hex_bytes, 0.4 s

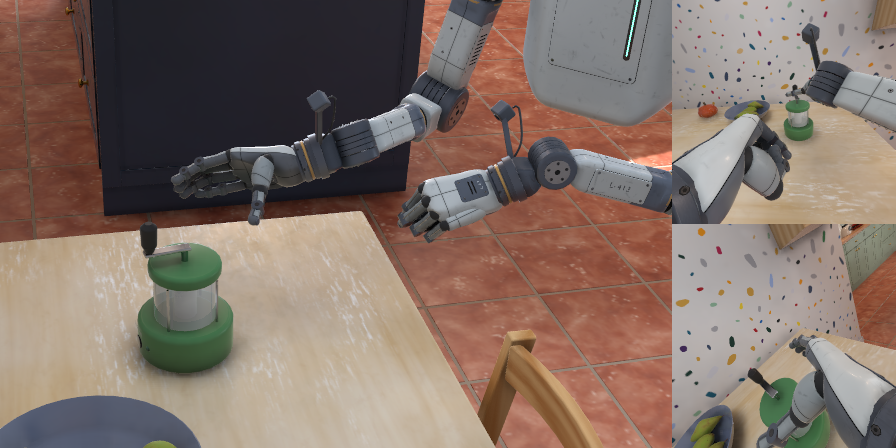R -129 786 1362, -58 41 -71, -77 0 63, 96, tips 15 -27 114, 21 120 115, 4 122 116, -13 122 112, -28 115 94. L 148 813 1382, -53 78 32, 77 29 57, 0, tips 21 -44 81, 17 -51 124, 6 -44 75, -10 -40 66, -22 -38 60. Camera 1747, 3 51 86, 100 -6 0

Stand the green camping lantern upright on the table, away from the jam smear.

6637FF8B9800800800000800800800800800800800800800800800800800800800709882964800800800FFF800800800800800800800800800800800800800800800
